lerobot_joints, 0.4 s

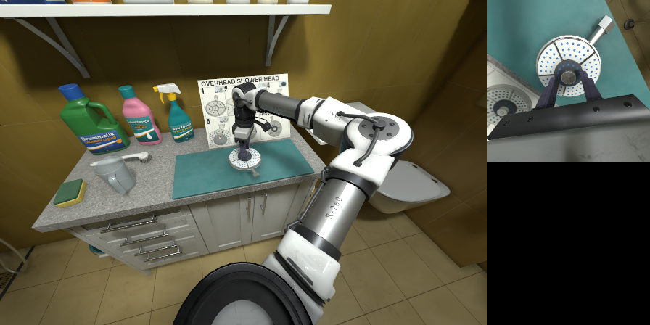R joints 50 112 -94 95 -68 85 150, 765 -12 73, -1 -1 -100, -96 28 1, 44. Torso joints 575. Camera 252 -1 500, 72 -1 -70, -1 -100 0
{"j1.pos": 49.9, "j2.pos": 112.0, "j3.pos": -94.0, "j4.pos": 95.0, "j5.pos": -68.2, "j6.pos": 85.1, "j7.pos": 149.5, "grip.pos": 40, "t1.pos": 574.8}

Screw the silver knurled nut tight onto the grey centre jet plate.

{"j1.pos": 55.4, "j2.pos": 110.0, "j3.pos": -81.7, "j4.pos": 102.0, "j5.pos": -74.1, "j6.pos": 89.7, "j7.pos": 142.4, "grip.pos": 82, "t1.pos": 575.8}
